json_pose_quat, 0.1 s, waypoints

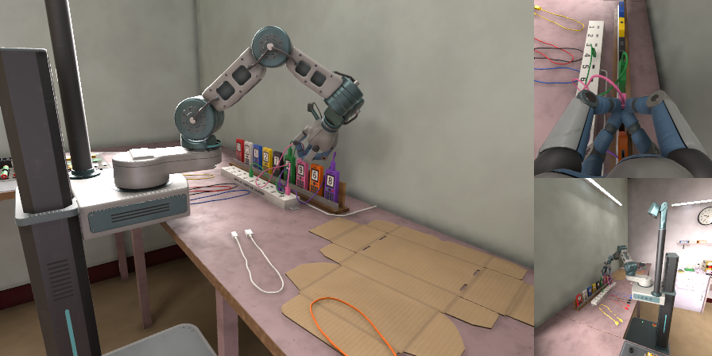R 577 -55 140, 4 67 -74, 71 -54 -45, 2, tips 0 -14 153, 14 0 154, 0 7 151, -9 0 152. Base. Camera -167 -921 416, 54 79 -30, 83 -56 1
{"arm": {"position": [0.577, -0.055, 0.140], "rotation": [0.326, -0.864, -0.351, -0.155], "gripper": 0.002, "thumb": [0.000, -0.014, 0.153], "index": [0.014, 0.000, 0.154], "middle": [0.000, 0.007, 0.151], "ring": [-0.009, 0.000, 0.152]}, "base": [0.000, 0.000, 0.000]}

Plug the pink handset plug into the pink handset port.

{"arm": {"position": [0.578, -0.056, 0.142], "rotation": [0.326, -0.866, -0.348, -0.149], "gripper": 0.000, "thumb": [0.000, 0.015, 0.132], "index": [-0.029, 0.000, 0.114], "middle": [0.000, -0.029, 0.117], "ring": [0.029, 0.000, 0.116]}, "base": [0.000, 0.000, -0.001]}
